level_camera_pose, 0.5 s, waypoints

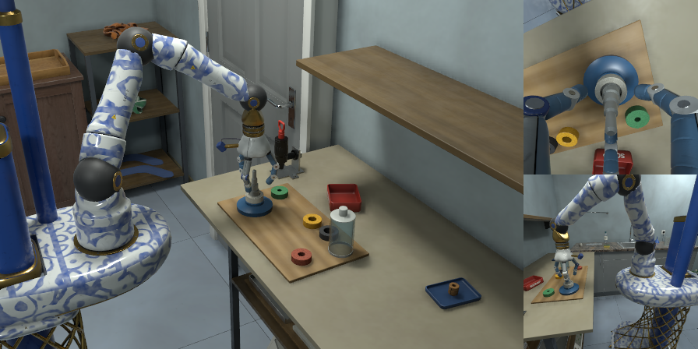R -23 884 1563, 0 100 0, 38 0 92, 65, tips 0 -41 147, 36 20 147, -35 21 147. Base. Camera 982, 0 48 88, 100 0 0
R494721641500600500538500592065t500500500i500500500m500500500 B500500500

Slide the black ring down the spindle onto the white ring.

R500699636501600498553501585066
